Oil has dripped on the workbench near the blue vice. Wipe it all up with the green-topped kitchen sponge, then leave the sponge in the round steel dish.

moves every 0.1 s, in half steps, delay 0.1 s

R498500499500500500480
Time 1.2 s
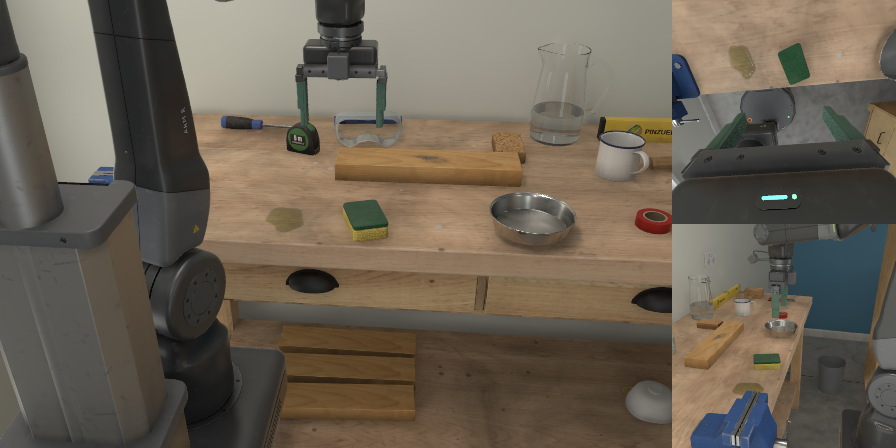C531 R497603506500600500599500489110e443519435

R502510504500498500500
R507524510500494500500
R516548519500488500500
R523572526500484500500
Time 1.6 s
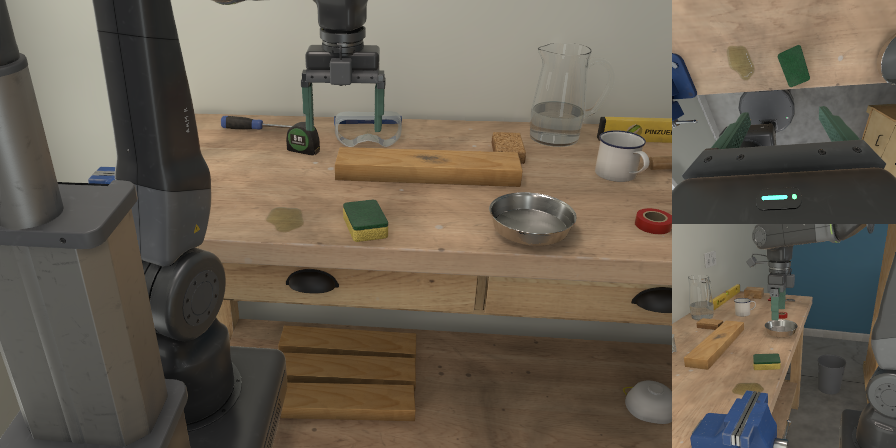C531 R498609508500600500600500494090e445520439

R525588530500480500500
R527594531500476500500
R524594529501476498500
R520594527501478498500
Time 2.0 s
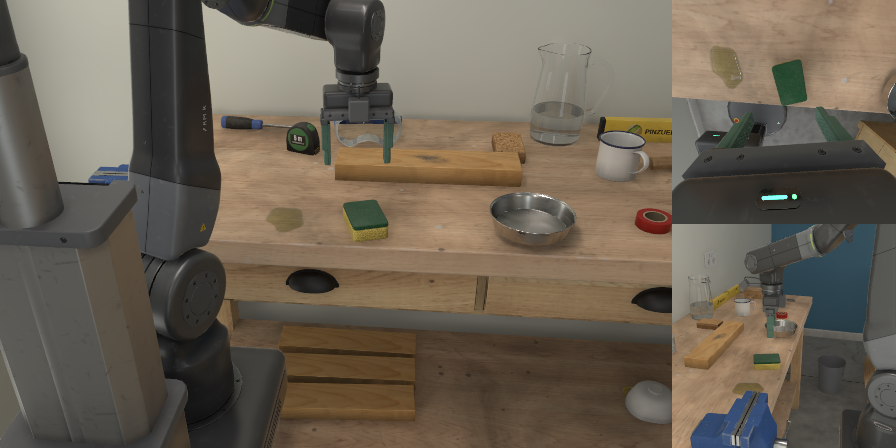C531 R504629515500600500599500510090e453523454

R514580518501482498500
R509558511500488500500
R504532505500492500500
R500512500
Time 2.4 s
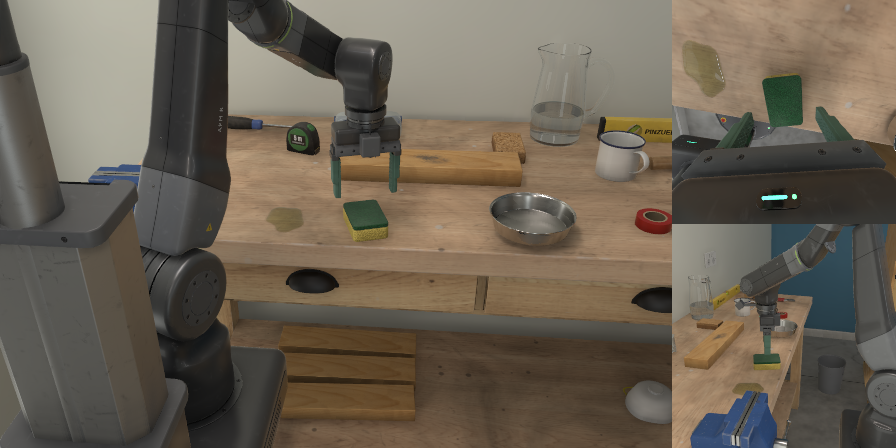C531 R507642518500600499598500520090e458526462

R500502497
hold
R498498499
hold
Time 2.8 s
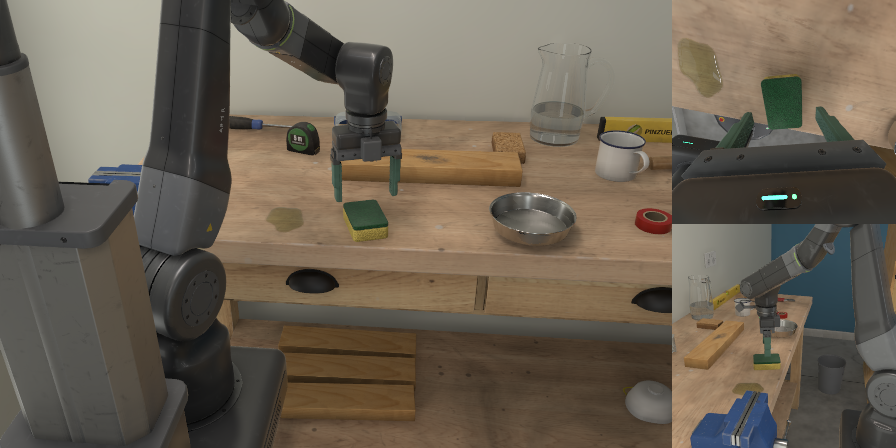C531 R507643518500600499598500521090e458527464

hold
hold
hold
R497498498
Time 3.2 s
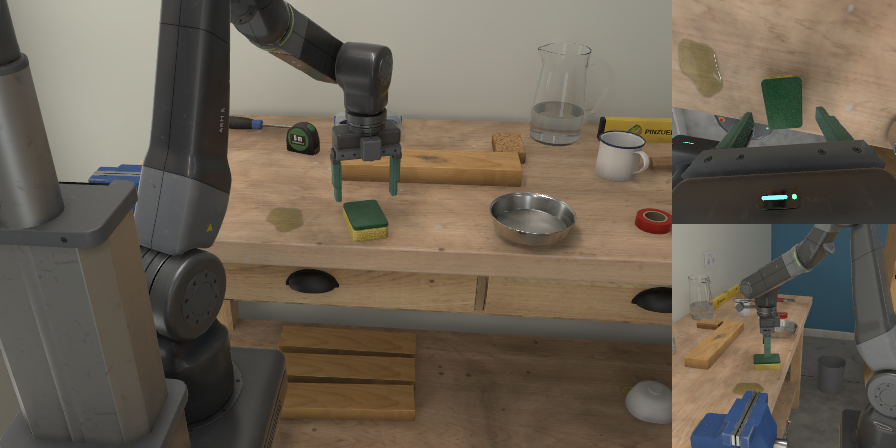C531 R507643518500600499598500521090e458527464

hold
hold
R498500499
R498512499
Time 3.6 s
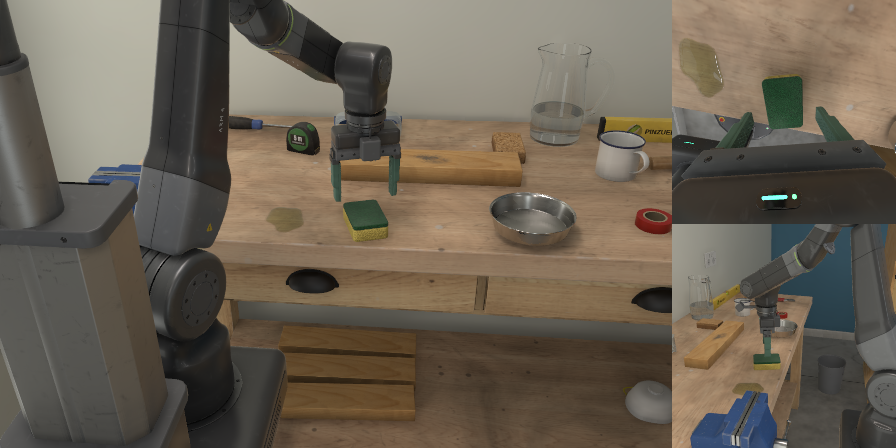C531 R507643518500600500598500521090e458527463

R497526498
R497542498
R497550498
R498546499
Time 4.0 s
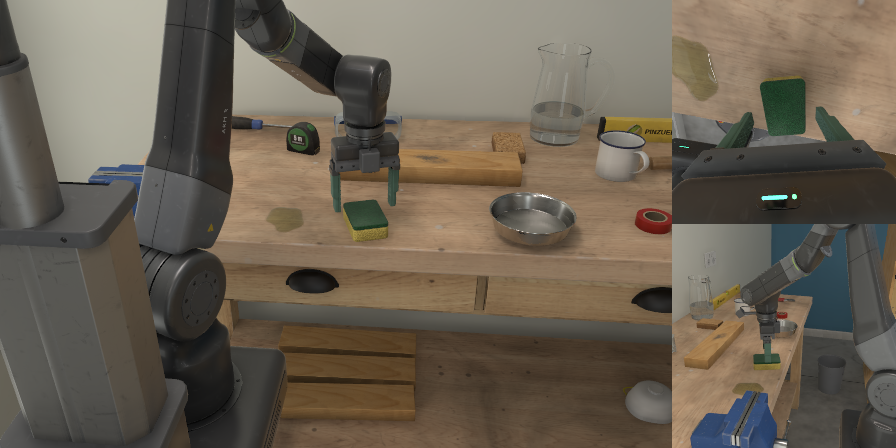C531 R506651517500600499598500521090e461529468

R498532499503500500461
R498518499
R500508497500500500500
hold
